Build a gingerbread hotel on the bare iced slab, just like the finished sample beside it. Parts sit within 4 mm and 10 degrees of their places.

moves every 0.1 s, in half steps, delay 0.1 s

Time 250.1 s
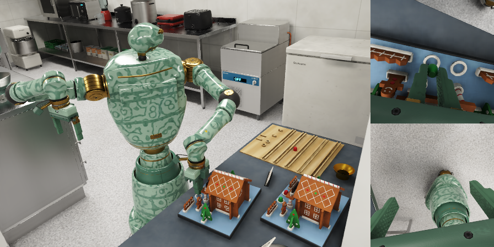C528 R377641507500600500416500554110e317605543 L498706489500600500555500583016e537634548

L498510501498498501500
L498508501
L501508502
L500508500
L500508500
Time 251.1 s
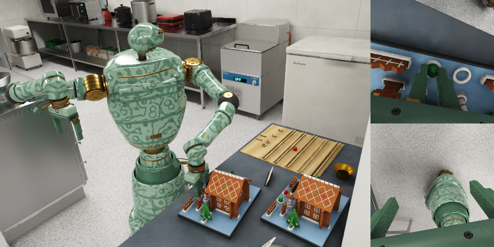C528 R377641507501600500416500554110e317605543 L497711489500600499555501584016e536637548

hold
hold
hold
L500484500
L500460500
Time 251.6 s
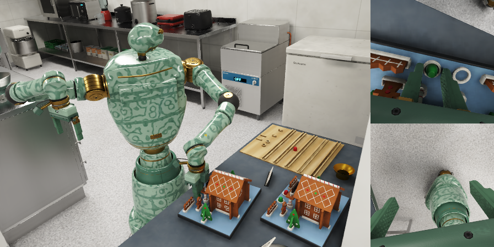C528 R377641507500600500416500554110e317605543 L497711489500600499555501584028e536637548

L506432503
L516410510
L534406523500502500500
L555414537
L571430546502502499500
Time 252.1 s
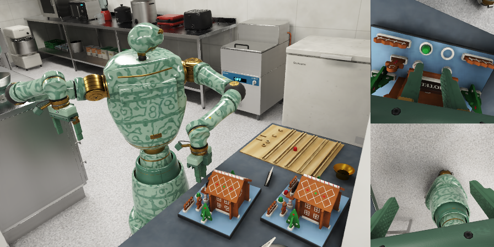C528 R376641507501600500416500554110e317605543 L501692491500600498555502583028e543626551

L579436549
L584452553502502499503
L589478558503504501500
L594502559
L595514561502504499500
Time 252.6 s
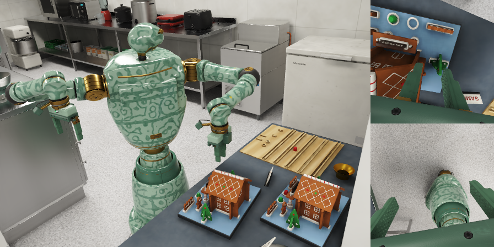C528 R376641507501600500416500554110e317605543 L525679506500600499557501582031e561618566

L594518559
L594520559502504499500
L594520559502504499500
L594520559500504500500
L594520559500504500500
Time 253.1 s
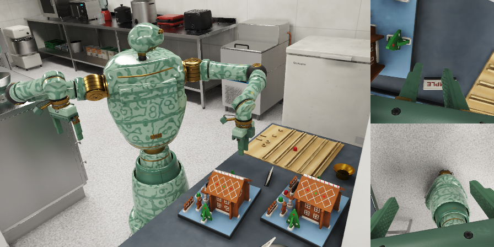C528 R377641507501600500416500554110e317605543 L550684522500600499560501580031e574621588

L594520559500504500500
L594520559502504499500
L594520559502504499500
L593520558499504498500
L594520559499504498500
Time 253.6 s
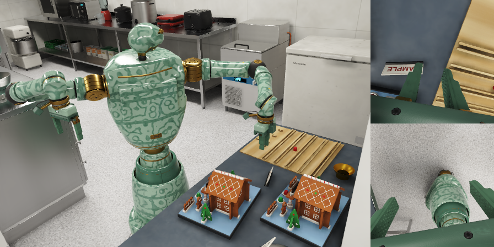C528 R377641507501600500416500554110e317605543 L573689537500600500563501578031e578623608

L594518559
L593518558502502499500
L591520559502504499500
L591520559
L591522559499502498500
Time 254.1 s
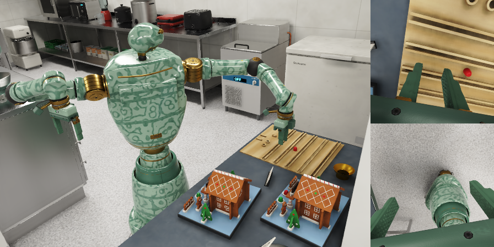C528 R377641507501600500416500554110e317605543 L601695554500600500566500575031e578623620

L588530556499502498500
L570538543
L542546525
L519538510
L505518502
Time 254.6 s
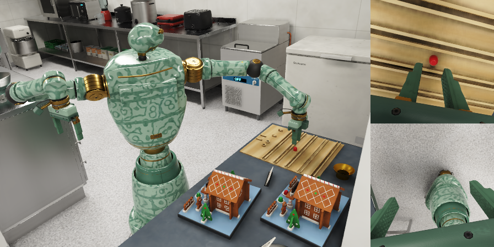C528 R377641507501600500416500554110e317605543 L619705566500600500567500575031e578626621

L500504500
hold
L498498501500502500500
hold
hold
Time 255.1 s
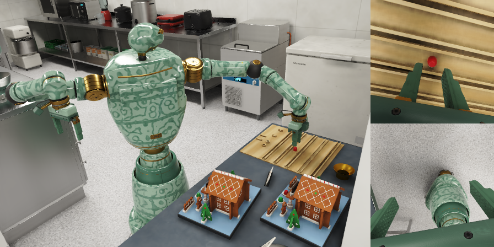C528 R377641507500600500416500554110e317605543 L619706566501600500567500574031e578626620

L498510501
L496522502
L498528501e501502488
L498528501
L499522498
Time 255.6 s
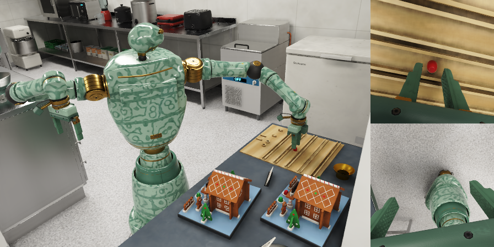C528 R377641507500600500416500554110e317605543 L619711566501600500567500574031e578627619

L498516501
hold
hold
L500498500500500500497
hold
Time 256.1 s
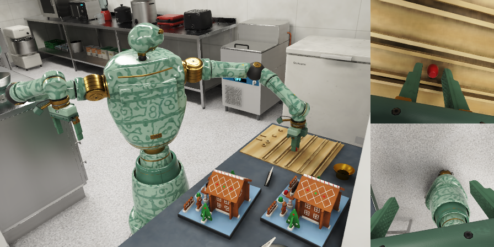C528 R377641507500600500416500554110e317605543 L619714566501600500567500574031e578628617

L500500500500500500497
L501500502500500500497
L499498503500500500497
L498498501500500500497
L500498500500500500497
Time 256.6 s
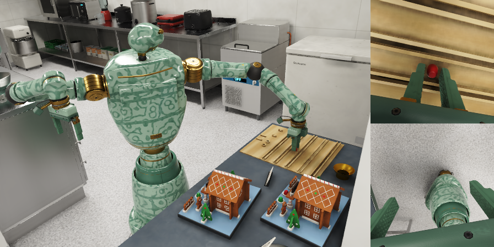C528 R377641507500600500416500554110e317605543 L619714566501600500567500574023e578628617

L500500500500500500497
L500500500498500501497
L500500500498500501497
L501498502500500500497
hold
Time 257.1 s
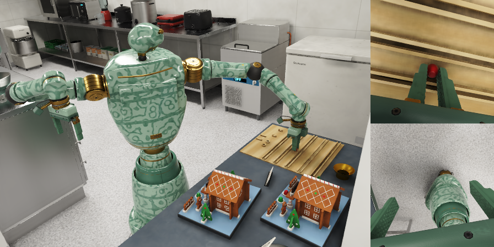C528 R377641507500600500416500554110e317605543 L619714566500600499567501574016e578628617

L500498500500500500497
hold
L498500501500500500497
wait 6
L498498501
hold
hold
hold
L500482500
L496464497
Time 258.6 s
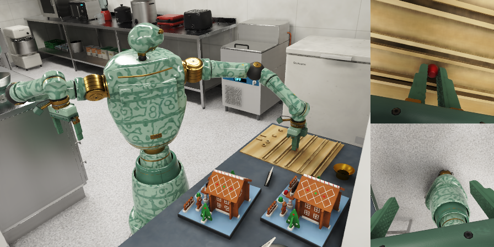C528 R377641507500600500416500554110e317605543 L619714566500600499567500574015e578628618

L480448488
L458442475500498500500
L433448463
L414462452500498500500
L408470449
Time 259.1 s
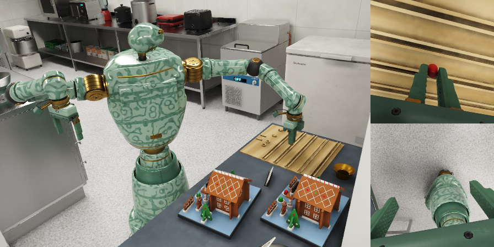C528 R377641507500600500416500554110e317605543 L610701561501600499566500575015e578624622

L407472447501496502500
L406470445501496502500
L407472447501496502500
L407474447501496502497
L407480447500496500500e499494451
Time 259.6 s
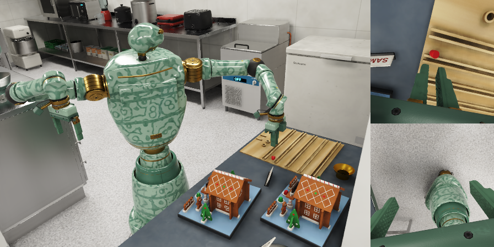C528 R377641507500600500416500554110e317605543 L585694546501600500564500577013e578624617

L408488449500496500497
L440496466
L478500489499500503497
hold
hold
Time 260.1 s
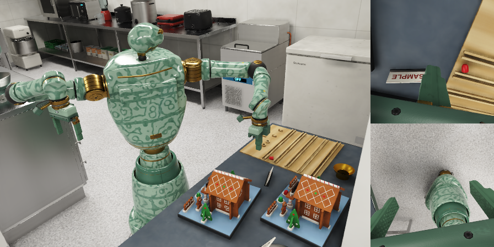C528 R376641507500600500416500554110e317605543 L567691536500600500562500578000e578623607

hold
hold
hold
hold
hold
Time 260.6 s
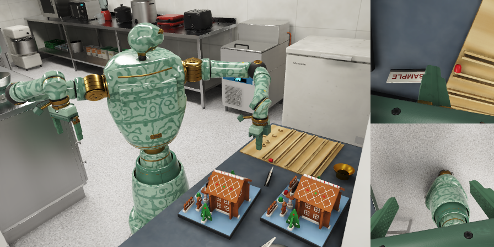C528 R377641507500600500416500554110e317605543 L568691536500600499562501578000e578623607

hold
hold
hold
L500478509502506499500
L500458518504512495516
